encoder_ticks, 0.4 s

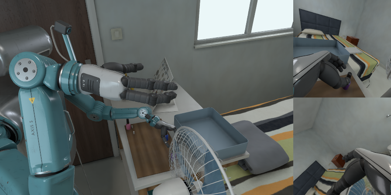R joints 85 39 -14 121 31 -108 116, 521 -299 641, 86 48 -18, 48 -87 -6, 96, tips 15 -12 123, 21 106 124, 4 106 125. L joints 33 12 -18 76 48 -43 31, 622 94 86, 14 -78 -61, -98 -18 1, 28, tips 15 -25 124, 24 -68 126, 6 -68 126. Torso joints 319. Base. Camera 507 -663 805, 0 87 -50, 100 -3 -5
3014,2491,1887,3422,2402,818,3367,96,15,-12,123,21,106,124,4,106,125,2421,2185,1847,2909,2596,1560,2404,28,15,-25,124,24,-68,126,6,-68,126,319,0,0,2048

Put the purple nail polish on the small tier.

3013,2491,1887,3423,2403,818,3367,96,15,-12,123,21,106,124,4,106,125,2441,2188,1782,2866,2600,1620,2431,18,15,-30,125,24,-62,126,6,-62,126,319,0,0,2048
